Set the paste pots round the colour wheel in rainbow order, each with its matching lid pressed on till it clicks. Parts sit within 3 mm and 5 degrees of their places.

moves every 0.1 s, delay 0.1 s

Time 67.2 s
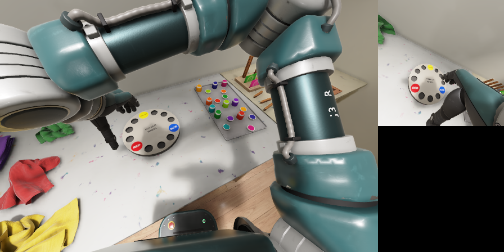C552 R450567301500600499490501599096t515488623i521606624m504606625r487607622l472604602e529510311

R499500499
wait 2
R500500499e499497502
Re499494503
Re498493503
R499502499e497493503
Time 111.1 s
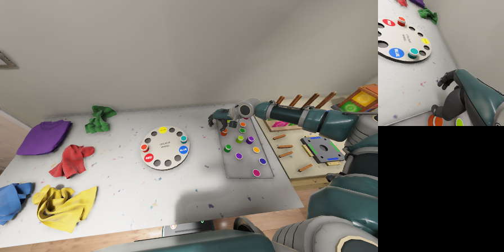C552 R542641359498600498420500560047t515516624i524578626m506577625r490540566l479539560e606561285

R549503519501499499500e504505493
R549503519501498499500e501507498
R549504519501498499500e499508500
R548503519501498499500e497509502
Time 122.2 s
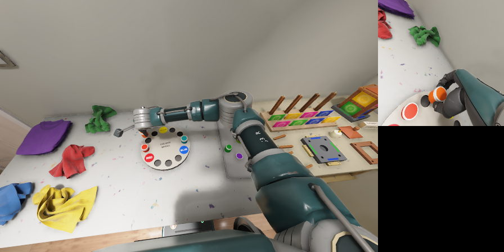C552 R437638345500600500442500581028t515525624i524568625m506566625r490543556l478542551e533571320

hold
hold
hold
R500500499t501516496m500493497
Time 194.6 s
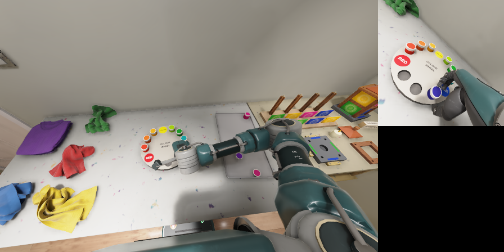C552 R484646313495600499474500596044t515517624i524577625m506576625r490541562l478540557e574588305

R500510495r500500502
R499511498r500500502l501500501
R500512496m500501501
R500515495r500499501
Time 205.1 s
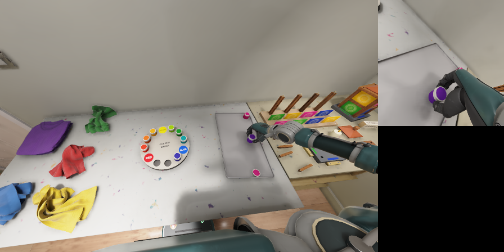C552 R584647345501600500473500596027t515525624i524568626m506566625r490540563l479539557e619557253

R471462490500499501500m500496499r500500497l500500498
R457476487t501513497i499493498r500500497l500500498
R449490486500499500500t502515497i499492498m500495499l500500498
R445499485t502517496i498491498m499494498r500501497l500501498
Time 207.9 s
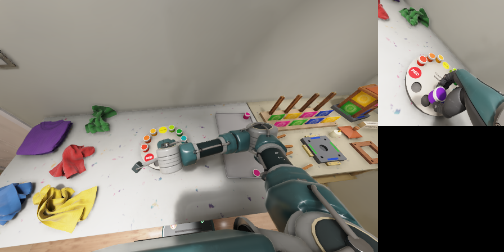C552 R469639311500600500466500594028t515524624i524568626m506567625r490543557l478542552e559595308

R500523498
R500527498
R500525499e503507495
R500518499
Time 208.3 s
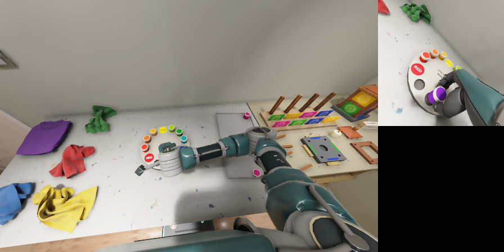C552 R469648311500600500465500594028t515524624i524568626m506567625r490543557l478542551e560599306

R500512499
R500510499
R499507499
R499503499
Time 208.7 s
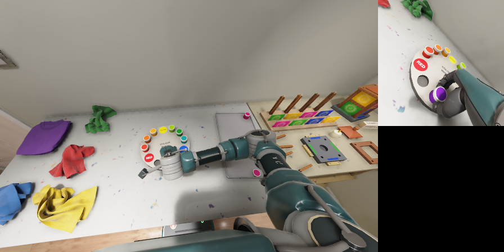C552 R470654311500600500466500594028t515524624i524568626m506567625r490543557l478542551e560600305

hold
hold
R499499499t501505499i499496499m500498499
R499498499t499500500i500499500m500499500
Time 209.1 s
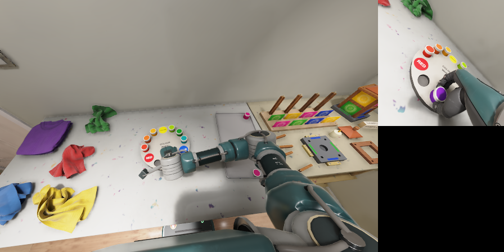C552 R470654311500600500466500594028t515524624i524568626m506567625r490543557l478542551e560600304

Rt500499500i500501500m500501500
Rt500499500i500502500m500502500
R499498499t500498500i500503500m500503500
R499495499t500497500i500503500m500503500
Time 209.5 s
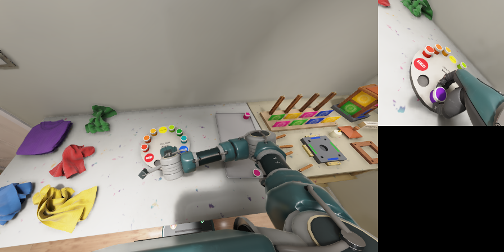C552 R470654311500600500466500594033t515522625i524570626m506568625r490543557l478542551e560600305

R499484499500499501500t500494500i500508500m500508500r500499502l501498502
R500474498t500496500i499506500r500498506l500499503
R503478492499500502500r500499504l500498505e505492504
R504490485499500502500m500502500l500499503e507497500
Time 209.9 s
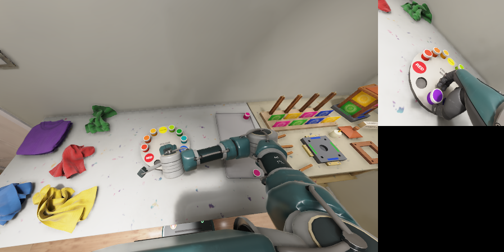C552 R470645310498600500465500594045t514517625i524577626m506576625r490541561l478540555e561597306

R505500483499500502500i500500499r500500502l500500502
R505506485499500502500l500500502
R503510490
R500510495r500500502
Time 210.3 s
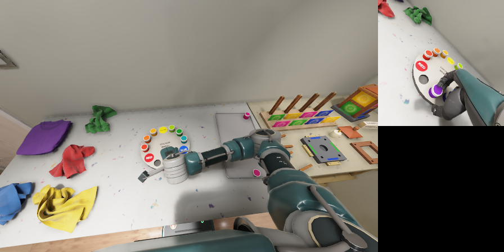C552 R472647304495600498465500594045t514517625i524577625m506577625r490541563l478540558e564600304

R499511497l501500501
R499512496r500500502l501500501
R500515495
R500516495i500500501m500502502r500499501l500500501
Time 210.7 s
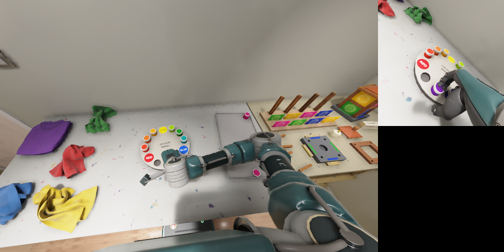C552 R471649305494600501465497594044t514517625i523576625m506575623r490541565l479540559e564601303

R500516495r500499501l500499501
hold
Rm501503503
hold
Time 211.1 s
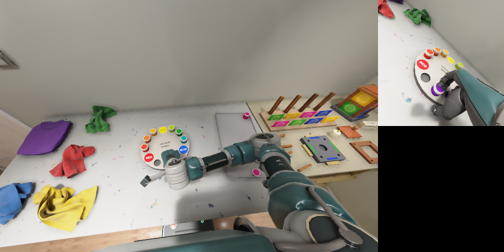C552 R471649305493600503465495594044t514517625i523576625m506575624r490540566l479539560e564601303

R501514495t501499500i501502502m501505504
R500504497m501506504e501496503
R500494500i501502501m502506504e500492506
R501486501497500499500i501501500e501491506
R506480501498502499500i500500499m501503501
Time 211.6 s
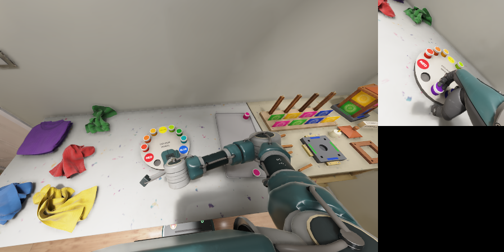C552 R472647304495600500465499594048t515516625i524578626m507580627r490540566l479539560e564599304

R522478501499503499500m499498498
R539481504500504499500m499497498
R550490506500505499500m499497498e552479484
R553498506500505499500e556476477
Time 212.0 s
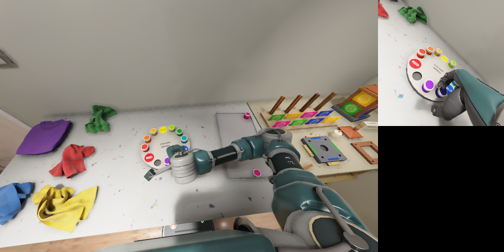C552 R484639306496600499470500595048t515516625i524578626m507579626r490540566l479539560e578592301

R554502506500505499500e556476469
R554504506500505499500e555474463
R553504506500505499500e551472460
R554503505500504499500e546469455
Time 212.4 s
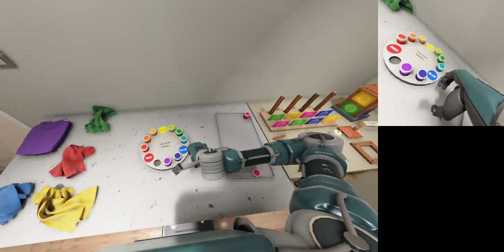C552 R507640309497600499477500597047t515516625i524578626m506578625r490540566l479539560e600582286

R554503502500504499500e541467452
R554503498501505499500
R554504493501505499500
R554503490500505499500
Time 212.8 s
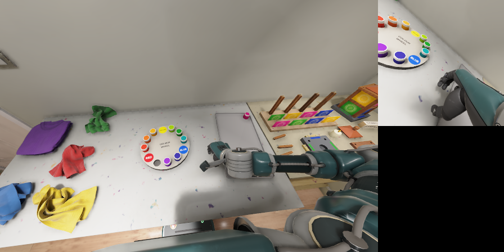C552 R530641310498600500484500599047t515516625i524578626m506578625r490540566l479539560e615568265

R553503487500505499500
R553503487500505499500
R553503486500505499500
R553503487500505499500
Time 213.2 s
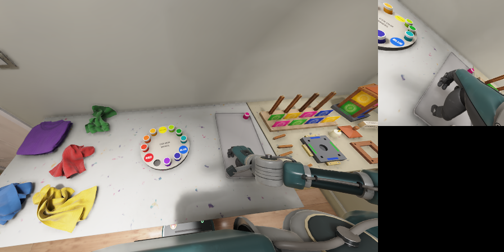C552 R556643304499600500492500600047t515516625i524578626m506578625r490540566l479539560e621552244

R552503487500505499500e498470459
R549503488500505499500
R538502491501504500500
R525501493500502500500
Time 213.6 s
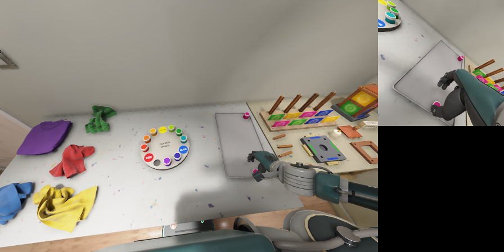C552 R575644300500600500498500600047t515516625i524578626m506578625r490540566l479539560e620541229

R512500497
R503500499500501499500
hold
hold
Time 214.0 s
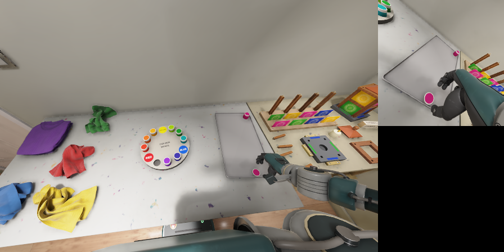C552 R580644298500600500499500600047t515516625i524578626m506578625r490540566l479539560e619539227

R499500500
hold
R499500501
hold
hold
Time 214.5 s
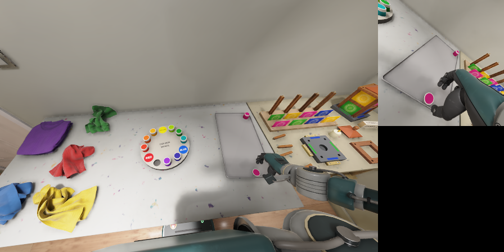C552 R580644299500600500500500600047t515516625i524578626m506578625r490540566l479539560e619540228

hold
R499510500
R499521500
R499528501
R500528501
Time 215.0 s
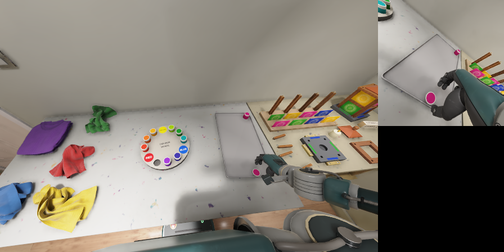C552 R580652299500600500499500600047t515516625i524578626m506578625r490540566l479539560e620545232

R499521500
R499513499
R499506499
hold
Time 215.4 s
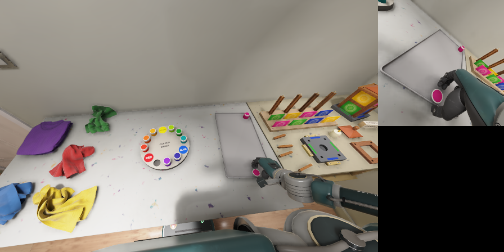C552 R580658299500600500500500600047t515516625i524578626m506578625r490540566l479539560e621549237

hold
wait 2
R499501499t500503500i500497500m500497500
R499502500t500508500i500491500m500492500
R499502500t500504500i500498500m500498500
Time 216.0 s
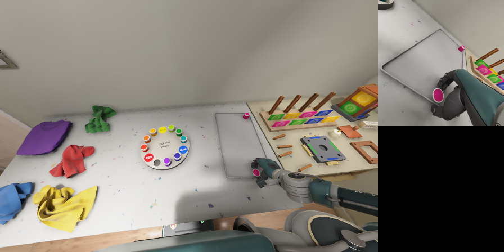C552 R580659299500600500500500600041t515518625i524575626m506575625r490540566l479539560e621549237

Rt501516497i499493499m500493498r500500498l500501498
Rt502529492i498488497m500489496r500500497l501500497
Rt503537486i498482495m499484494l501501497
Rt503533488r500500497l501501497
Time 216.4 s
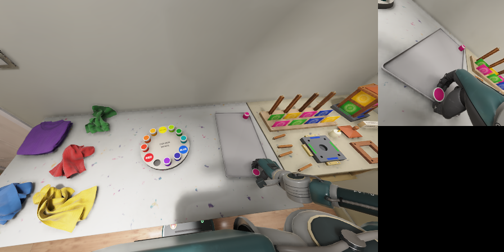C552 R580659299500600500500500600032t516524624i524572625m506570624r490540563l479539557e621549237

R499498500t503535487i498480494m499483494r500500497
R499491500t503534487l500500498
R498482500t502533487r500500497l500500498
R498468500i498482495l500500498
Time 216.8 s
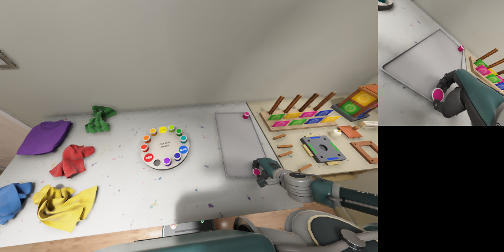C552 R580656299500600500500500600021t515531623i524567624m505566623r491540560l479540554e620547234

R500456503t502522492i498488497m501490497r500501497l500501498
R502458518t502516495i499491498m501493498l500501498
R504468535t502511497i499494499m501495499r499501498
R505482548t502507499i499496500m500497500l500501499
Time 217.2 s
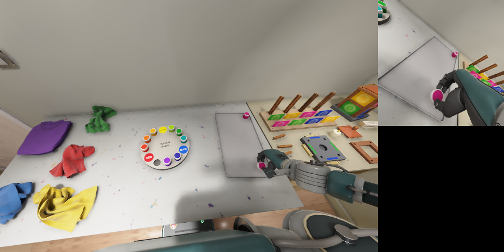C552 R581639307500600500499500600021t514530623i524567624m506566624r490541557l479541552e619539231

R506493553t502504499i499498500m500499500r499501499l500501499
R507498554t501502499i499499500m500501500r500502499
R507498553t501500500i500499500r500501501l500499501
R506498552t500499500i500499500m500501501r500500502l501499502
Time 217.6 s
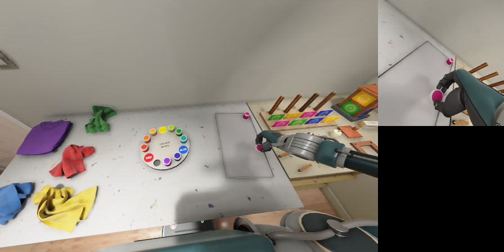C552 R584638332500600500499500600024t515528624i524567625m506566624r490542557l478541552e620547242

R506499552t500501500r500499503l501499503
R507499552t500503499i500498499m500498500
R507499552t500498501i500501500m500501500r500499503l500499503
R506498550m500501500l501497504
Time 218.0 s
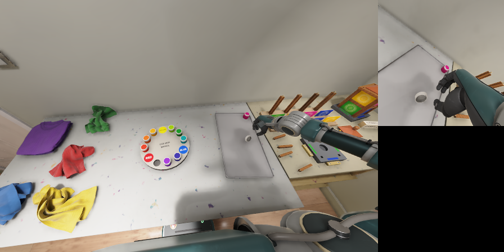C552 R587638355500600500499500600023t515528624i524566625m506567625r490541560l478540555e619560256

R503498532
Rr500500502l501499503
R500499498r500500502
Rr500500502
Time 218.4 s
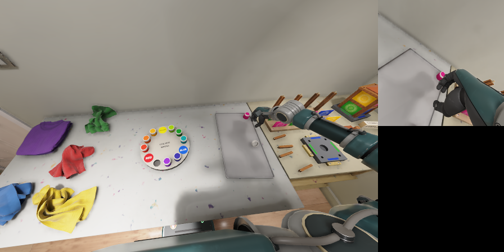C552 R588637360500600500499500600026t515526625i524567625m506567625r490541563l479538558e617564261

Rr500500502l500501501
Rr500500502
R499499499
Rr500499501
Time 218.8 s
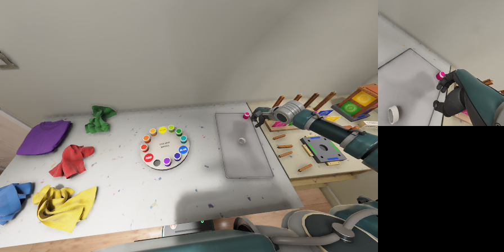C552 R588638360500600500500500600026t515526625i524567625m506567625r490541565l479539559e617564261

hold
hold
hold
hold
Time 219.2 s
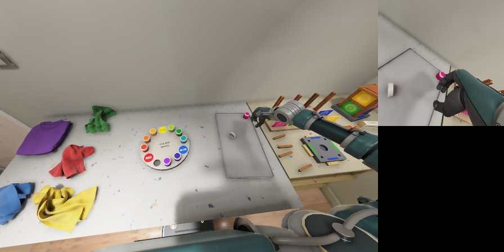C552 R588637360500600500500500600026t515526625i524567625m506567625r490540566l479539559e617564261

hold
hold
hold
hold
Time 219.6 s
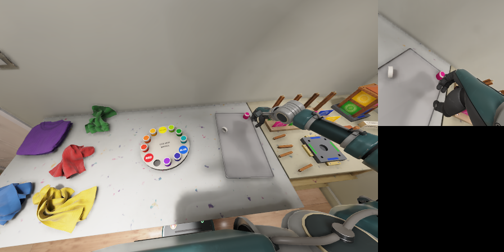C552 R588637360500600500500500600026t515526625i524567625m506567625r490540566l479539559e617564261

hold
hold
hold
hold
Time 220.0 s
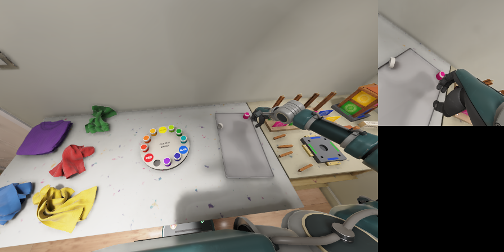C552 R588637360500600500500500600026t515526625i524567625m506567625r490540566l479539559e617564261

hold
hold
hold
hold
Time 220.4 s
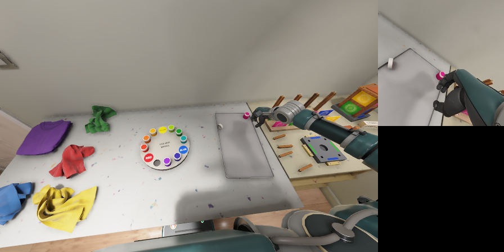C552 R588637360500600500500500600026t515526625i524567625m506567625r490540566l479539559e617564261

R492500500500497501500t500495500i500505500m500505500
R484501502501493502500t500489500i500511500m500511500
R473503505502488504500t500488500i500511500m500511500
R464504507502485505500
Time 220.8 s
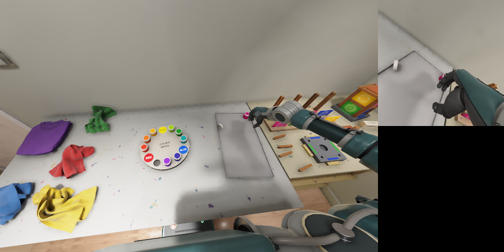C552 R582638361497600501490498599044t515518625i524577625m506577625r490540566l479539559e616566263

R458505509502482506500i500503500m500503500
R458505509502481506500
R458505509502482506500
R458504508503482506500
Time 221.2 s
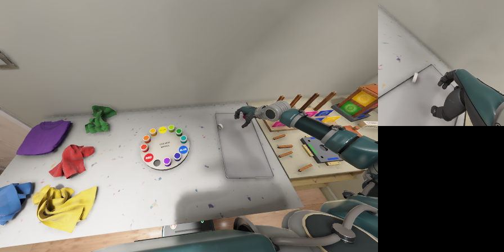C552 R565641366488599502465494593051t515514625i524579625m506580625r490540566l479539559e612572270

R458504508503482506500
R460505508502482506500
R469504506502486504500
R479502503501491503500
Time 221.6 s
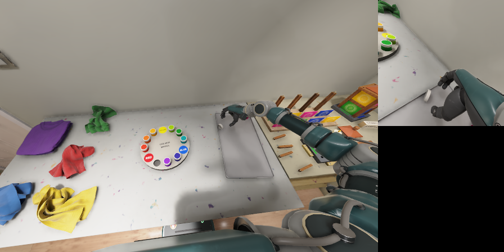C552 R549643369479598501444487582051t515514625i524579625m506580625r490540566l479539559e607580277

R490500501
hold
hold
hold
R499499498500499500500
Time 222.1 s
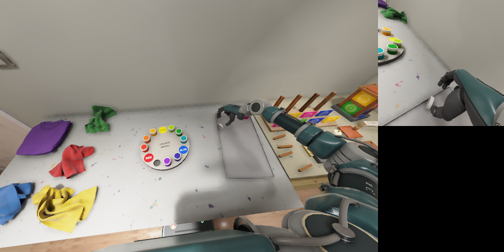C552 R546643370478597501441486580051t515514625i524579625m506580625r490540566l479539559e605581278

R499501498
R498510499
R498520499
R498526498e494509503
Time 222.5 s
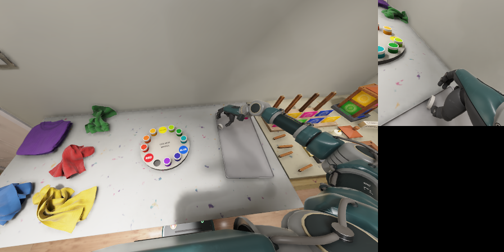C552 R546649370478597500441486579051t515514625i524579625m506580625r490540566l479539559e604583279

R498527499
R499521499
R499514498
hold
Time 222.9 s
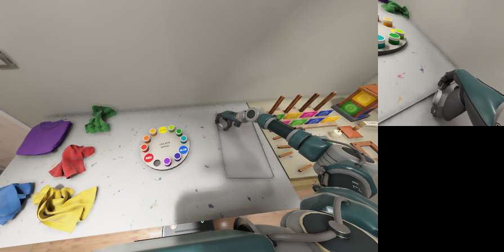C552 R546657369478597500441486579051t515514625i524579625m506580625r490540566l479539559e602587279

hold
R499499499
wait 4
R499498498
hold
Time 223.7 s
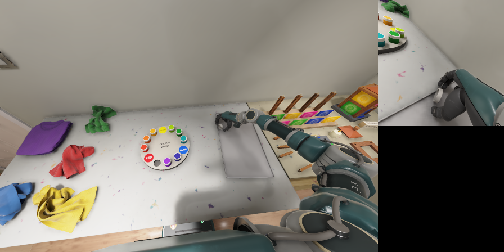C552 R546657369478597500441486579051t515514625i524579625m506580625r490540566l479539559e602587279

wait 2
Rt500507500i500495500m500495500
R498499499t500512500i500489500m500489500
Rt501506499i500498500m500498500
Rt501517496i499493499m500493498r500501498l500500498
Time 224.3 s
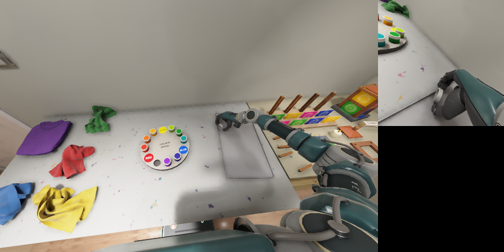C552 R546657369478597500441486579035t515522625i524572625m506572625r490540566l479539559e602587279

Rt500503500i500497500m500497500r500500501l500500501
Rt500506499i500495499m500495499r500501500l501500500
Rt502519495i499490498m500489497r500500498l500500499
Rt504534487i498485496m500484494l501500497
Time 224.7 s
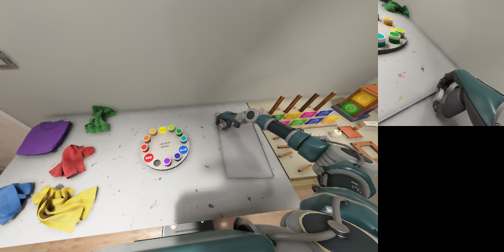C552 R546657369478597500441486579031t515524624i524570625m506571625r490540565l479539559e602587279

Rr500500497
Rt501529489m499481493r500500497l501501497
Rt498518494i500499500m500485496r500500497
Rt497513497i501504502m500487497r500500497l500500498
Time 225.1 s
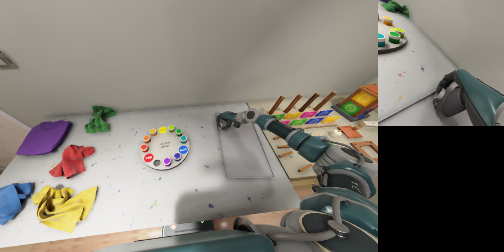C552 R546657369478597500441486579021t518530623i522560623m505574625r490540561l479540556e602587279

Rt497510497i501507502m501488497r500500497l500500498
Rt497507498m500489497l500500498
R498498499501500499500t498504499i500504501m500491498r500501497l500501498
R498493499502501497500t498503500i500503501l500501498
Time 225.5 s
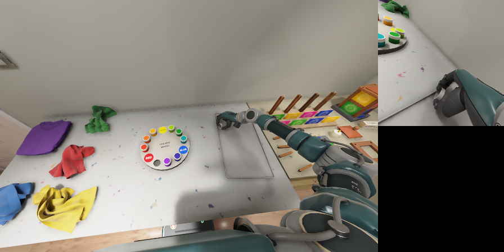C552 R546657369478598501441486579027t515528624i523566625m506574626r490540558l479540553e602587279

R500488498504501493500t498504499m500489497
R503484497507501487500t499506498r499501499l500501499
R505485496509501484500t499506498m500491497
R508487496510501483500r499502499
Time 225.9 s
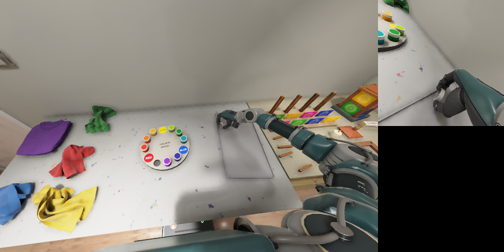C552 R547652369491599508440488579028t515526624i523567625m506572626r490542556l478541551e605581278

R512492495510502482500t499509498i500501500m500491497
R514495495510502482500t500512497i500499499m500490496
R515498496510501482500t500514496i500498499m500489496
R515500496510501482500t500515496m500488496
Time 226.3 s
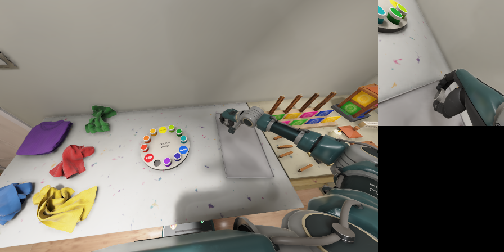C552 R554649368520595524439493579027t515527624i523565624m506572625r490543556l478542551e608580275

R515501496510502483500t500516496i500499500m500487496
R515502495510502483500t500517495i500499500m500486495
R514502496510501482500i500498500m500485495
R514503496509501482500t500516496i500499500m500486496
